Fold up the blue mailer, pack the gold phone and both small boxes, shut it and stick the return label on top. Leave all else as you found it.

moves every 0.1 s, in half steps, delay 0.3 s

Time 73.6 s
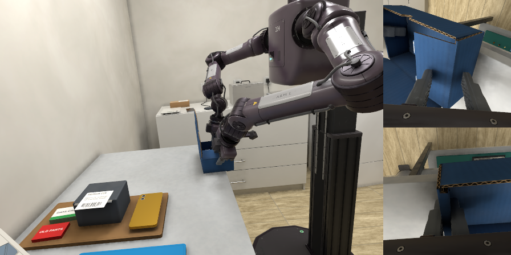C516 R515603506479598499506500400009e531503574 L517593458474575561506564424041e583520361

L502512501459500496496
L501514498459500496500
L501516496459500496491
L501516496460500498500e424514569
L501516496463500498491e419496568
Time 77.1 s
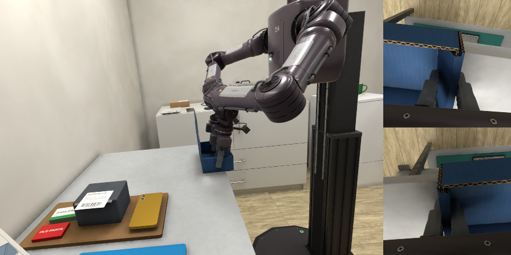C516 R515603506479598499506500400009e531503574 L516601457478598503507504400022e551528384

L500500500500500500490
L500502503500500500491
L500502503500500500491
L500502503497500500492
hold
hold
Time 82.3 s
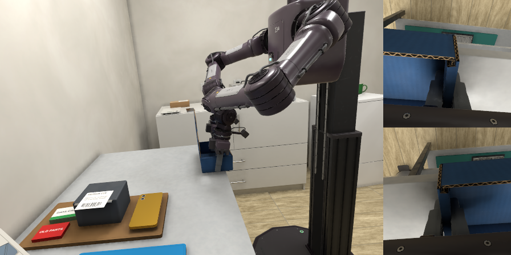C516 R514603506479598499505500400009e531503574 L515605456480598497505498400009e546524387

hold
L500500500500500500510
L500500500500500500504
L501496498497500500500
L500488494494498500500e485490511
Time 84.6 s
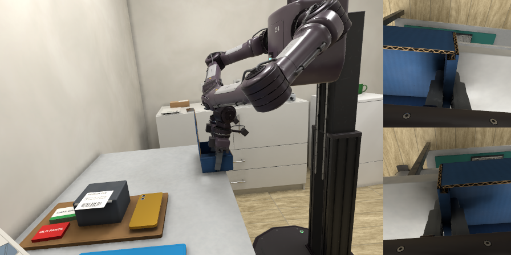C516 R514603505479598498506500400009e531503574 L515604455480598497505498400009e544521387

hold
L500500500500500500500
hold
hold
hold
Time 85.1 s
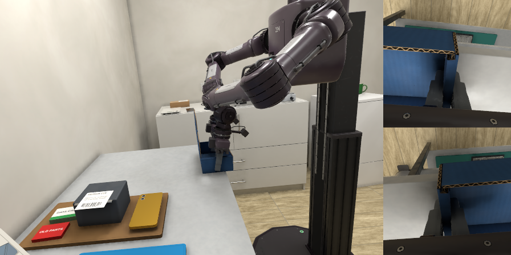C516 R514603505479598499506500400009e531503574 L515604455480598497505498400009e543520387

hold
L500502500498500499510
L500502500498500499504
L500500500497500500500
L500494494493500499500
L498490493
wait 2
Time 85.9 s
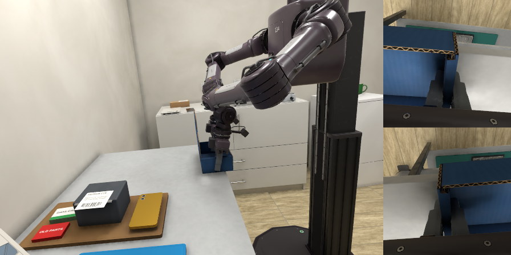C516 R514603505479598499506500400009e531503574 L515604455480598498505498400011e543520386

L500498494499500502494
hold
hold
L499506492
L499516492497498500497
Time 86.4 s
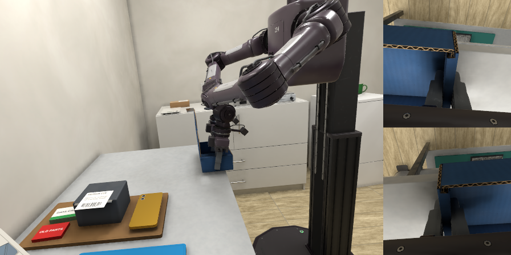C516 R514603505479598498506499400009e532503574 L515603455480598496504497400009e542519387

L499522492
L499526492496500502504
L501530490494500500500
hold
hold
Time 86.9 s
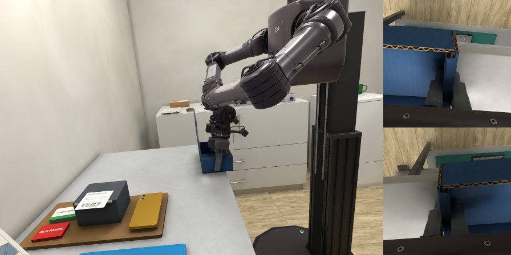C516 R514603505479598499506500400009e531503574 L515604455480598497505498400009e543520387

hold
hold
hold
L502522491
hold
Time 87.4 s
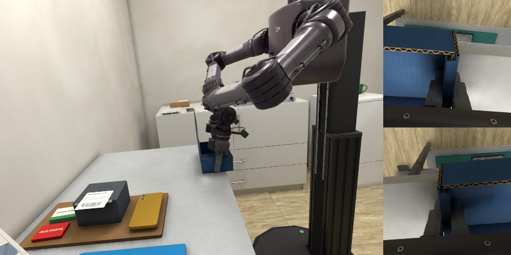C516 R514603505479598498506500400009e531503573 L515605455479598497505498400010e544520386

hold
R504500508 L502510491
R498484512 L500498494
R473478519501500498500 L486488498
R453480525 L473484501493500499490
R449488530500504500500 L462492505
R454492529 L458500506494504500500
R469496521 L462502502
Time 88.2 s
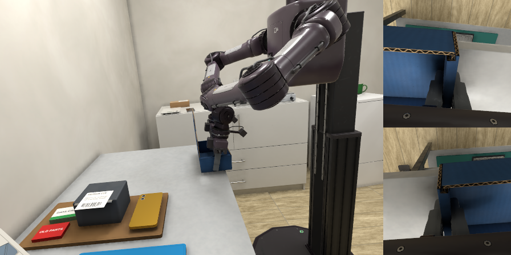C516 R512601506480598499506500400009e531502574 L513603456480598497505498400009e542520387

L471502497494504500500
R499496510 L484502494
R504496508e499492502
Le494494508
hold
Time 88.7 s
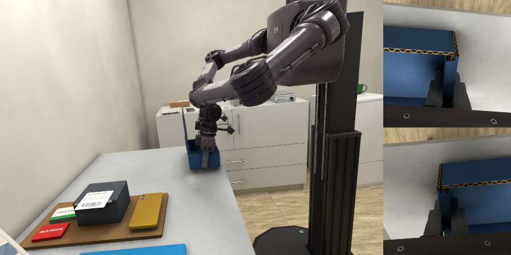C516 R503600509480598498504499400009e532500576 L503602459480598497504498400009e539519393

hold
hold
B501503498
B506510491
B512521480
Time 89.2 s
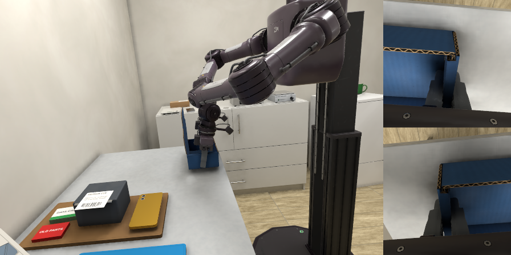C516 R502600510479598499503499400009e532499576 L502601460480598497502498400009e538518393

B519531469
L496508483 B524540461
B528547455
B531551450
B533553448
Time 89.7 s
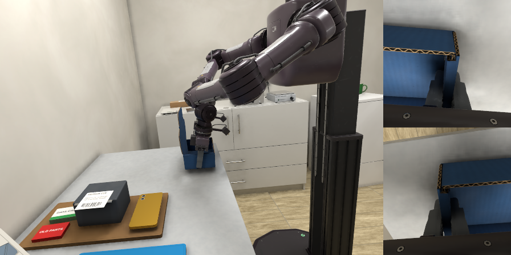C516 R501600509479598499499499400009e533499572 L498601459480598498498497400009e529518389

B533553448
B532551449
B529547453
B524541460
B519532469
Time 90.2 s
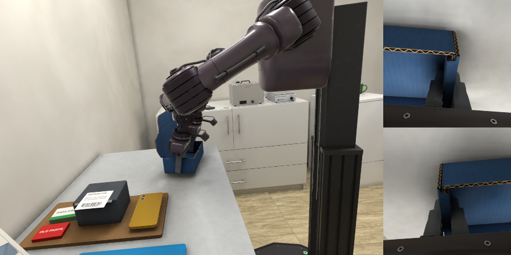C516 R490600502480598504481500402009e533499558 L478602453480598502480498402009e495518379

B513522478
B507512488
hold
hold
hold
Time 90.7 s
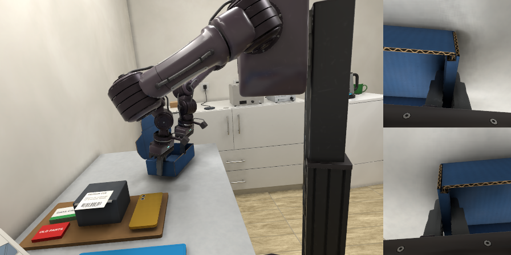C516 R480600498481598507466500406009e532499549 L461602452481598505465498406009e469518377

hold
hold
R500506497500500500500 L500508497500500500500
R501514498 L501514498
R504516501 L503518500
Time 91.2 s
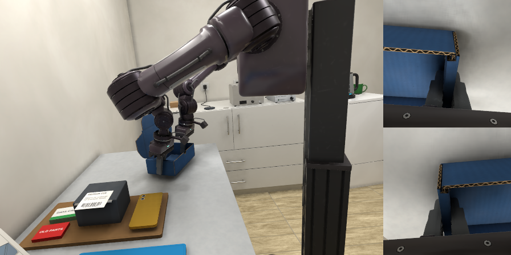C516 R480600499480598507465499406009e532499549 L460601453481598505464498407009e468518377

R504514501 L503516500
R503508500 L501510498
L503506497
hold
hold
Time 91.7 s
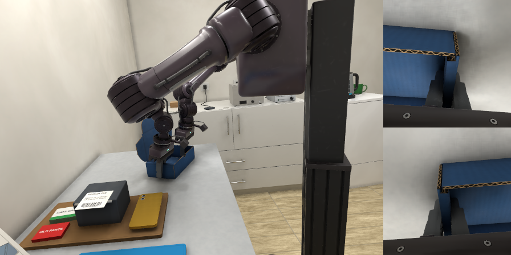C516 R480603499480598507465500406009e532501548 L460605453480598506464499407009e469519376

R500500500500500500500
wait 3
R501502498500500500507 L503510497
R503504500498500499513 L503514497
R503502500
R503502500498500499519
R500498500
R500494500500498500500
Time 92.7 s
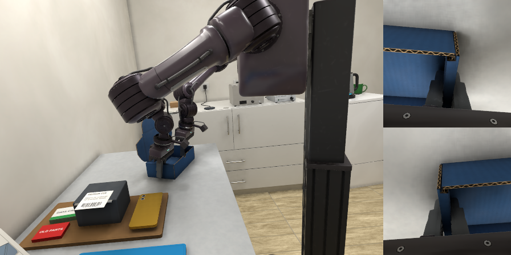C516 R480603499480598507465500406009e532501548 L460605453480598506464499407009e469519376

R497482500501494498500
R492466501503488497500
R485444503504480495500
R482432506505474494500
R491446516502480494500
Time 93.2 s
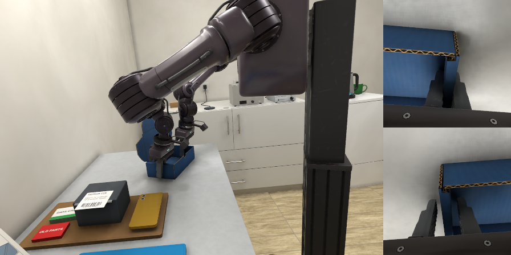C516 R480603499481598507466499406028e532501548 L460605453480598506464499407009e469519376

R501472524501488496500e509476511
R505502522
R504520514
R503526505
R502522501
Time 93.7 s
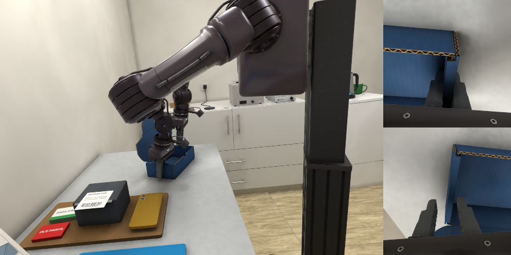C516 R477589502484598506484503401028e532493550 L460605453480598506464499407009e469519376

R503522503
R502520504
R502504504
R503488505503500500503
R506468505499496502500
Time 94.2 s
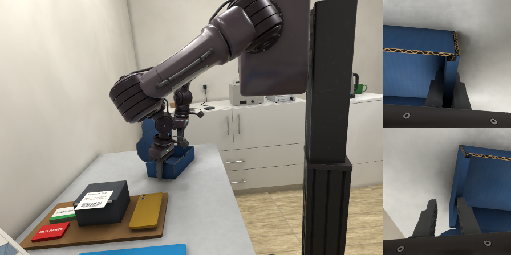C516 R478591503483598505484503401028e534494551 L460605453480598506464499407009e469519377

R508458506492490504507
R513470516482484506500
R518484523475480508508
R519490527472476508500e584490537
R521492525472474508504
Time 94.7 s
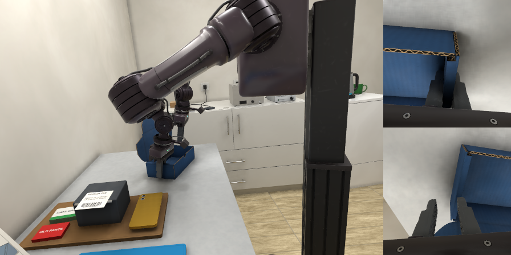C516 R479586504483598502488500401032e538491553 L460605453480598506464499407009e469519376

R519490524472474508500
R516490524474474509500
R502494523481472513500
R485498518489470517500
R474498515493468520500
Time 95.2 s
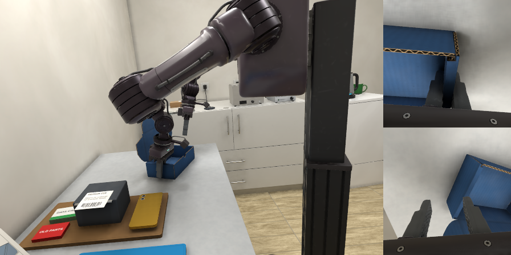C516 R484582511478594473511475404044e560490562 L460605453480598506464499407009e469520376

R472498515496468523497
R472500515499468523500
R471500512498468521500
R471498512498468521500
R472498515499468523500
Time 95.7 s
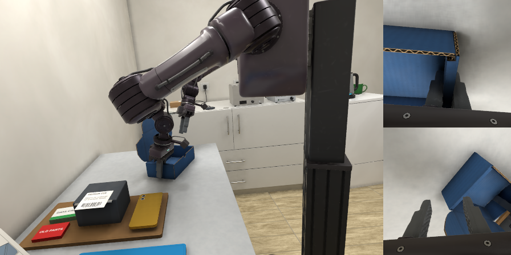C516 R480581517474586456542470415044e565491563 L460605453480598506464499407009e469520376

R472498515499470523500
R471498512498470521500e465496494
R471498512498468521500e464496490
R473498514498468521497
R474500512499470520500
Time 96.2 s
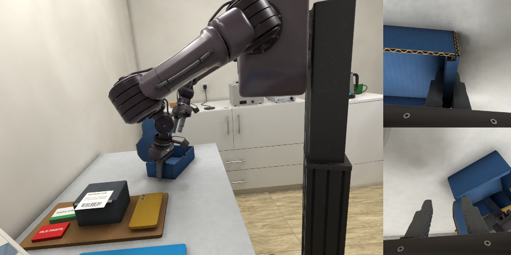C516 R473581521471580447569479431041e560492562 L460605453480598506464499407009e469520376

R472498508499470520500
R472498490499476517500
R473498470499486510500
R478500461500494506500
R484500463
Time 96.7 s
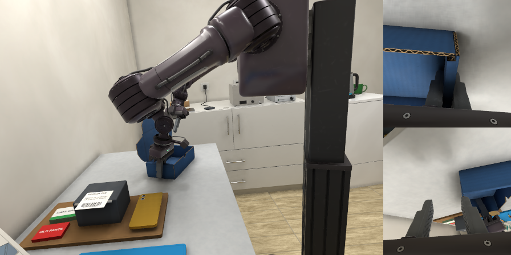C516 R464581524474572436590495458038e551491560 L460605453480598506464499407009e469519376

R492500478500500500500
R496498492
hold
hold
hold
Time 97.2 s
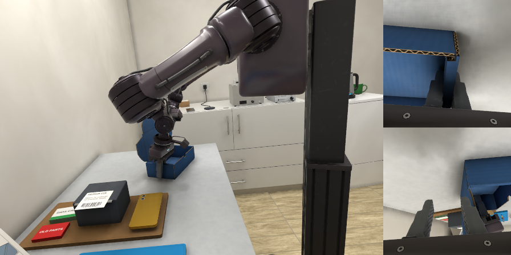C516 R459581517475571434593500464038e546493557 L460605453480598506464499407009e469519376

hold
R501498498
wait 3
R515500494
R532500487
R541502479
R541502469
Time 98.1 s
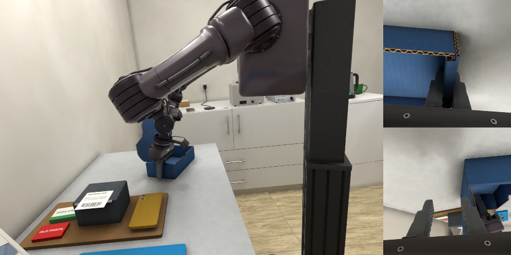C516 R459581516475571434593500464038e546493557 L460605453480598506464499407009e469519376

R526502457
R507498448e494502498 L503514497
R487494447e478500492
R473490451e468500489
R474486460
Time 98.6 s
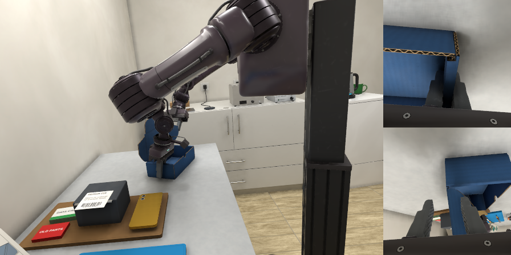C516 R468581509474571434593500464038e553493560 L460605453480598506464499407009e469519376

R480484465
R490488478
R495494491
hold
R498500499500500500462
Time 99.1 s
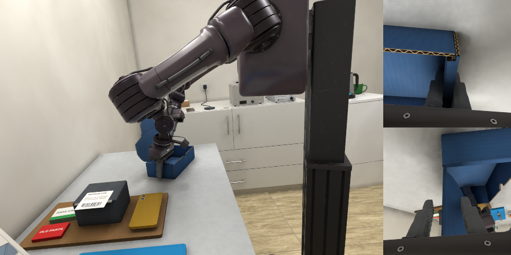C516 R463579499475571434593500464038e548493558 L460605453480598506464499407009e469519376

hold
hold
hold
hold
hold
hold
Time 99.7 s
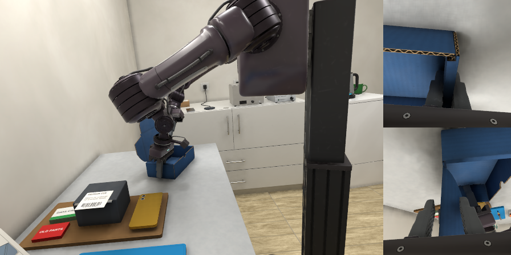C516 R463578498475571434594500465034e547493558 L460605453480598506464499407009e469519376

hold
hold
hold
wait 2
R499500502502504501532
hold
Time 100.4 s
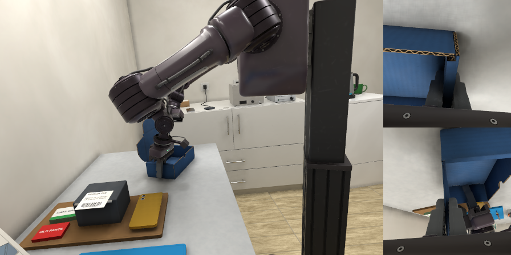C516 R463578498476571434594499466005e547493558 L460605453480598506464499407009e469519377

hold
hold
hold
hold
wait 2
R502502504
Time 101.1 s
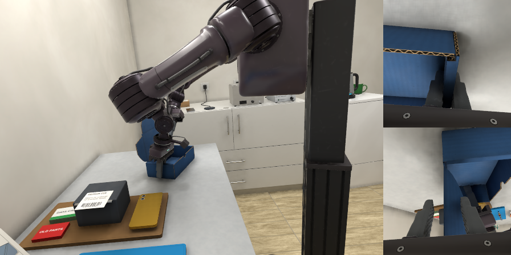C516 R463578499475571434593500464037e547493558 L460605453480598506464499407009e469519376

R507508516
R514512533
R521512546
R533508536 L503514497498500499507
R547504506501500498500
R566504477505500497500 L504512495498500499513
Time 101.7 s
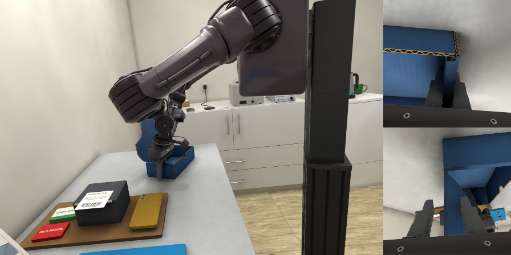C516 R464580502475571435593500464037e549493559 L460605453480598506464499407009e469519377

R583504460508500496500 L504510495
R590506453508500496500e551492511 L504504498498500499507
R585510452507500498500e540496508
R560522451506500500496e514506502 L503494500500504500500
R523540451 L502478501498508499500
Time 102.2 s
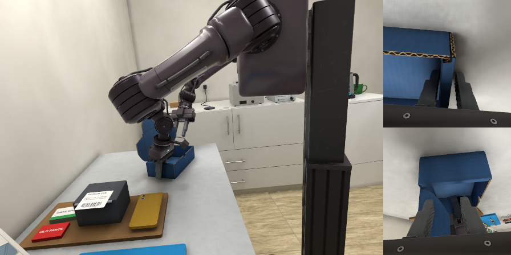C516 R479581503476574437593500464037e561492563 L460605452481598506464498407022e469519376

R497548453501498498490 L495452503498516499500
R489546460 L491424505497526497500e474442507
R490536468500500500493 L488424495497526497500e469422503
R494528476 L489448483498516499500e479434490
R497518482500500500478 L492480478498508499500e489456485
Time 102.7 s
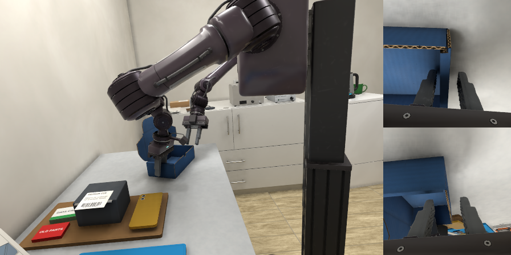C516 R491590490477577440593500464029e563495563 L460600453482598506458498409029e468517377

L494508482e494474495
L499524489e497490500
L500524494
L500522494
L500522494
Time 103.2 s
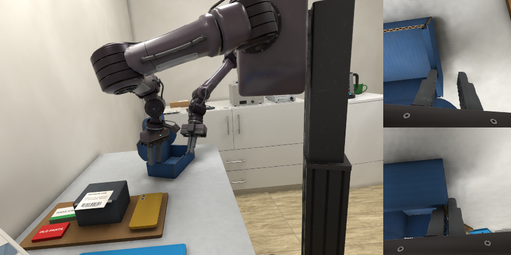C516 R489596484477577440593500464003e556499560 L457590450484599507446497416029e463502375

L500512494
L500496494
L500478487496502502504
L501460477497510500500e496466486
L504456461497518500516e496448471
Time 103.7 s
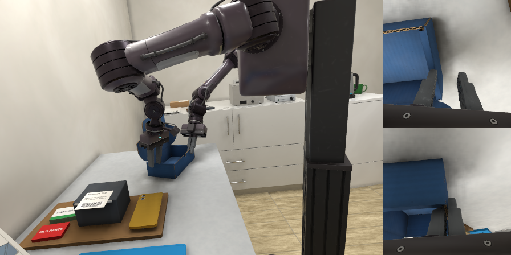C516 R489596484477577440593500464003e556499560 L457591450485599508445498416029e463502374

L506470443497528497500
R503500497 L507482430495534496510
L505490426494536495500
L503494424494536495508
L505496426494536495500
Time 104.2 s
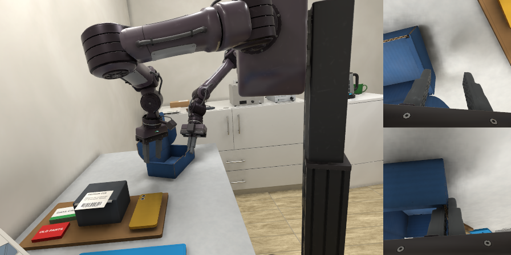C516 R489596485477577440593500464003e557499560 L457583442486599507435496424045e463493367

L505498426495536496508
L505498426495538496500
L503498424494538495508e531488448
L503498424494536495500e531486453
L505500426494536495508e534492453
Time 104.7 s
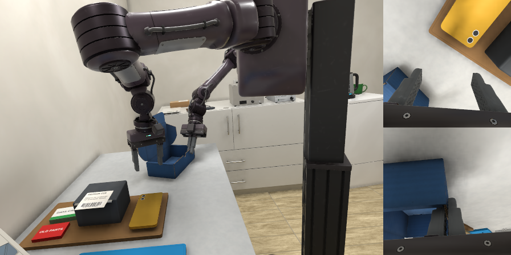C516 R489596484477577440593500464003e557499560 L458582422493600506413496451071e470490348

L505500426495536496500e536492457
L504512433495532496503
L503532450496524499500
L502542470496516499500
L502540486
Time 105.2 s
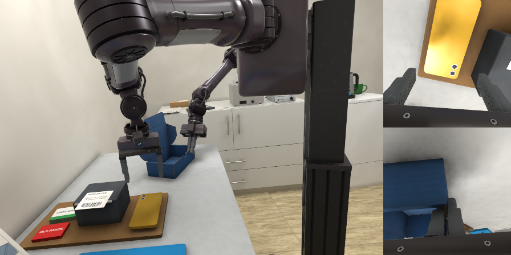C516 R489596484477577440593500464003e556499560 L459582401499600502401499485087e480487333

R502500501 L503528497
L503512500
hold
hold
hold
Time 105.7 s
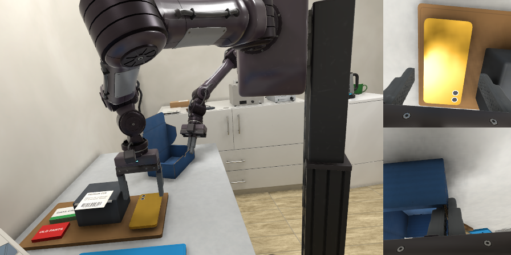C516 R489596484477577440593500464003e556499560 L459591393500600500400500497090e483490331

hold
L503498500
hold
L503498500
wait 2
L503514497
L504532495
L504538495
L503536497
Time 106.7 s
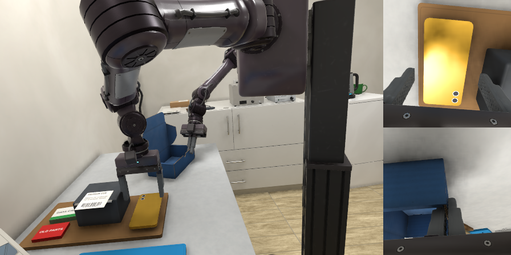C516 R489596484477577440593500464003e556499560 L459592393500600500400500497090e483490331

L503532500
L503528500
L502514501
L502504501
hold
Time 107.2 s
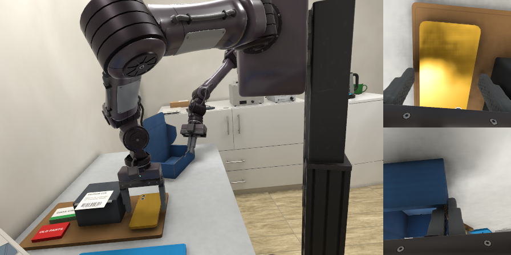C516 R489596484477577440593500464003e556499560 L459602393500600500400500497090e481493333

hold
L501498498500500500471
hold
hold
hold
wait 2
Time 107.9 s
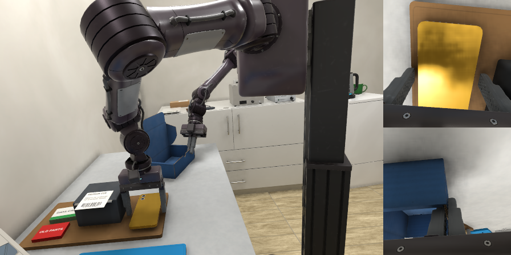C516 R489596484477577440593500464003e556499560 L459603393500600500400500497089e481494334

L502496501
L502490501
L502478501
L503464500
L503458500
L503472500
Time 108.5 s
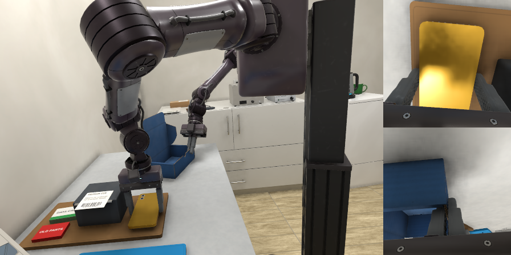C516 R489596484477577440593500464003e556499560 L459603393500600500400500497074e481494333

hold
L502496501
hold
L502494501
L503482500
L502462501
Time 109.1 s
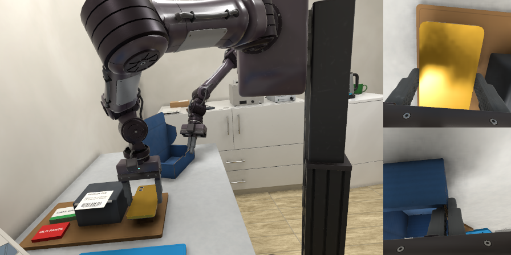C516 R489596484477577440593500464003e556499560 L459595393500600500400500497074e483491332

L500434506
L500418516500504500500e497474500
L495434546500514500500e471478528
L491462579500526500500e444486560
L487484602500532500500e429492587
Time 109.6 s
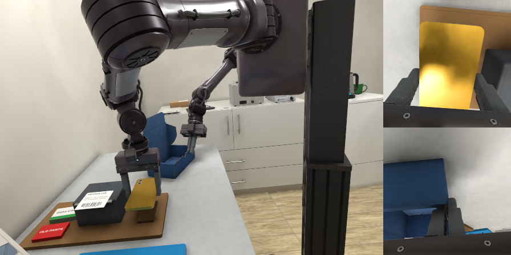C516 R489596484477577440593500464003e556499560 L459587393500600500400500497074e484489330

L485496611500534500500e432482602
L488498613502532501500e441486607
L497500610502528501500e454496605
Re494496498 L511504608500518500500e465504607
L522508607500510500500e468508606
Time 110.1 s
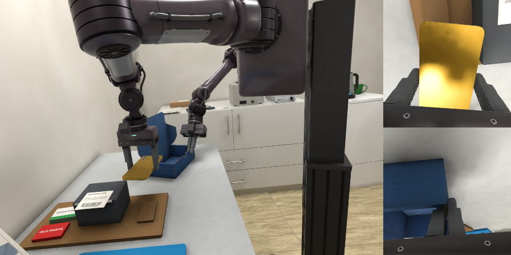C516 R489596484477577440593499464003e556499560 L456578415500600500402500521074e470484347

L532512605e479512605
L537514602502502501500e489518603
L537512602e497520602
L537514602e506516605
L536516601
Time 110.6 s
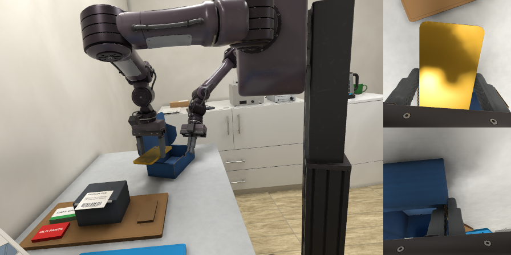C516 R489596484477577440593500464003e556499560 L459580444500600500406501535074e461485376

L532518592
L524540562
L512560529
L503564505
L501556498
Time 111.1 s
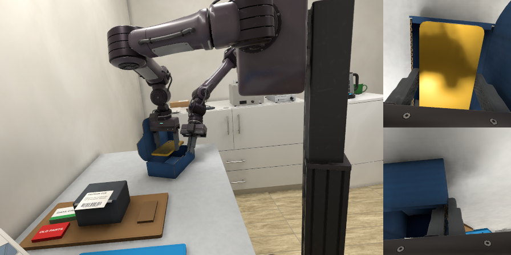C516 R489596485477577440593500464003e556498560 L469585473500600500407500536074e463490404

L500544497
L500532497
L501524498
L503522497500500500510
L503512497
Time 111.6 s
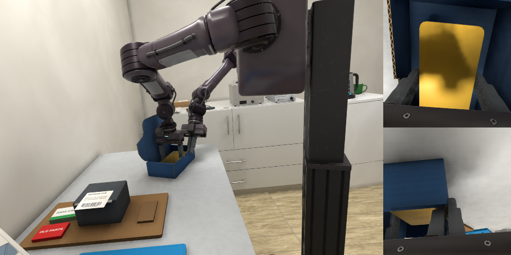C516 R489596485477577440593500464003e556498560 L470601477500600500407500536074e467500410

L503502497
hold
hold
hold
hold
